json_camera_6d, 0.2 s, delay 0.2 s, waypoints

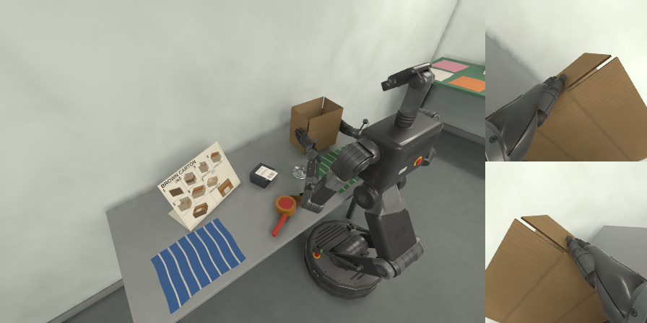R 583 -231 1542, -100 3 8, 4 -67 74, 30, tips 55 104 74, 27 143 97, 4 153 102, -17 144 98, -40 123 85. L 446 -180 1504, 60 -57 56, 79 36 -49, 30, tips 56 -104 74, 27 -144 97, 4 -154 102, -18 -145 97, -40 -123 85. Base. Camera 1876, -8 -74 -67
{"right": {"position": [0.583, -0.231, 1.542], "rotation": [-0.081, -0.740, -0.667, 0.042, -0.672, 0.740], "gripper": 0.030, "thumb": [0.055, 0.104, 0.074], "index": [0.027, 0.143, 0.097], "middle": [0.004, 0.153, 0.102], "ring": [-0.017, 0.144, 0.098], "little": [-0.040, 0.123, 0.085]}, "left": {"position": [0.446, -0.180, 1.504], "rotation": [-0.081, -0.742, -0.666, 0.793, 0.357, -0.494], "gripper": 0.030, "thumb": [0.056, -0.104, 0.074], "index": [0.027, -0.144, 0.097], "middle": [0.004, -0.154, 0.102], "ring": [-0.018, -0.145, 0.097], "little": [-0.040, -0.123, 0.085]}, "base": [0.000, 0.000, 0.000]}

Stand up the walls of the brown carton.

{"right": {"position": [0.579, -0.228, 1.542], "rotation": [-0.079, -0.741, -0.666, 0.024, -0.670, 0.742], "gripper": 0.028, "thumb": [0.056, 0.103, 0.075], "index": [0.027, 0.142, 0.098], "middle": [0.005, 0.153, 0.103], "ring": [-0.017, 0.143, 0.098], "little": [-0.040, 0.123, 0.085]}, "left": {"position": [0.451, -0.179, 1.505], "rotation": [-0.081, -0.747, -0.660, 0.781, 0.365, -0.508], "gripper": 0.029, "thumb": [0.056, -0.103, 0.075], "index": [0.027, -0.143, 0.098], "middle": [0.004, -0.153, 0.103], "ring": [-0.017, -0.145, 0.097], "little": [-0.040, -0.123, 0.085]}, "base": [0.000, 0.000, 0.000]}
